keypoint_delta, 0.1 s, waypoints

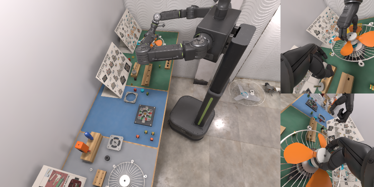R 20 938 1257, -5 100 2, -63 -2 -78, 45, tips 13 10 105, 20 68 106, 5 67 105, -8 36 47, -18 35 43. L -28 892 1100, 10 99 9, 65 0 -76, 12, tips 14 -22 90, 15 -56 92, 5 -37 62, -8 -34 55, -18 -34 49. Base. Camera 1127, -8 82 57, 100 9 0

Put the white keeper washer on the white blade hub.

R499500501493500487511501509t501517498i500493499m500491498r500500500l501499501 L501500500502500497496500504t500500500i500500500m500500500r500500500l500500500 B500500500
